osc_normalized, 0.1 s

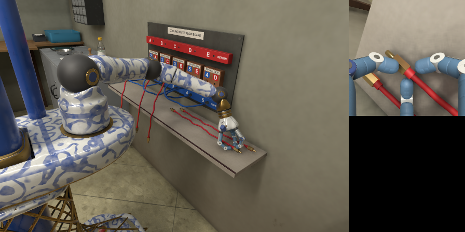R 612 -203 767, 0 -52 -86, 3 85 -52, 24, tips 0 -20 133, 17 10 132, -17 10 133. Base. Camera -85 -627 1314, 56 69 -46, 79 -61 4

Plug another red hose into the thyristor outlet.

[0.005, -0.002, -0.008, -0.004, 0.000, -0.029, 0.73, 0.000, 0.000, 0.000, -0.029, -0.018, -0.003, 0.033, -0.024, 0.003, 0.000, 0.000, 0.000]
